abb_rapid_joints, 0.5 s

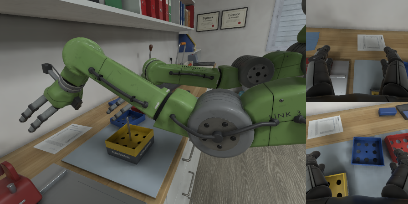R joints -39 8 60 32 -5 -72 145, 651 139 122, 71 9 -70, 13 -99 0, 126, tips 18 -92 134, 18 91 135, -18 91 135, -18 -92 135. L joints 20 -10 68 61 157 82 -113, 654 409 209, 72 27 -64, 35 -94 0, 126, tips 18 74 147, 18 -74 147, -18 -74 147, -18 74 147. Torso joints 752. Base. Camera 123 484 389, 66 -65 -37, -72 -69 -7
T_ROB_R: MoveAbsJ [-38.7,8.3,59.6,32.1,-5.1,-72.1,145.4], vmax, fine, tool0;
T_ROB_R: g_MoveTo 126.1;
T_ROB_R: Set_thumb [18.3,-91.5,134.4];
T_ROB_R: Set_index [18.4,91.2,135.0];
T_ROB_R: Set_middle [-18.4,91.4,134.9];
T_ROB_R: Set_ring [-18.4,-91.6,135.0];
T_ROB_L: MoveAbsJ [20.1,-10.3,68.3,61.3,156.5,81.8,-113.4], vmax, fine, tool0;
T_ROB_L: g_MoveTo 126.1;
T_ROB_L: Set_thumb [18.4,74.0,146.6];
T_ROB_L: Set_index [18.4,-74.1,146.5];
T_ROB_L: Set_middle [-18.4,-74.1,146.5];
T_ROB_L: Set_ring [-18.4,74.1,146.5];
Set_torso [751.8];
Set_base [0.0,0.0,0.0];

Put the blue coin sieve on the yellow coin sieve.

T_ROB_R: MoveAbsJ [-33.2,16.6,49.7,27.7,-10.0,-63.2,144.7], vmax, fine, tool0;
T_ROB_R: Set_thumb [18.3,-91.6,134.2];
T_ROB_R: Set_index [18.4,91.3,134.5];
T_ROB_R: Set_middle [-18.4,91.4,135.4];
T_ROB_R: Set_ring [-18.4,-91.4,135.6];
T_ROB_L: MoveAbsJ [20.2,-10.4,68.4,61.5,156.5,81.8,-113.4], vmax, fine, tool0;
Set_base [0.1,-0.2,0.0];
